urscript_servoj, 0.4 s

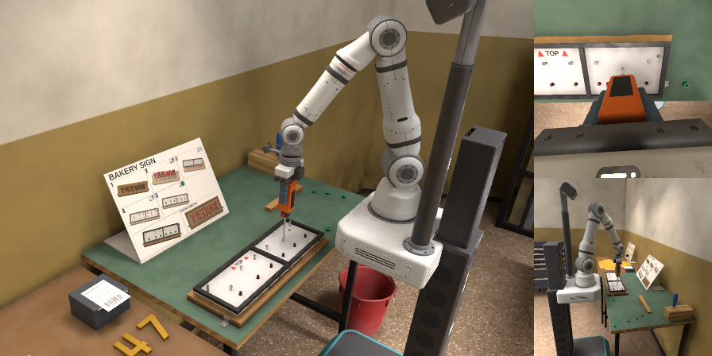R joints -35 12 136 0 32 30, 343 199 1023, 0 0 -100, 9 -100 0, 42. Torso joints 585. Base. Camera -340 1349 1762, 49 -74 -45, -82 -58 6
servoj([-0.6109, 0.2028, 2.3759, 0.0043, 0.5635, 0.5156])
rq_move(158)
set_torso([0.585])
set_base([0.000, 0.000, 0.0000])

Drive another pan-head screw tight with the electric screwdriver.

servoj([-0.6122, 0.2174, 2.3833, 0.0029, 0.5409, 0.5268])
rq_move(181)
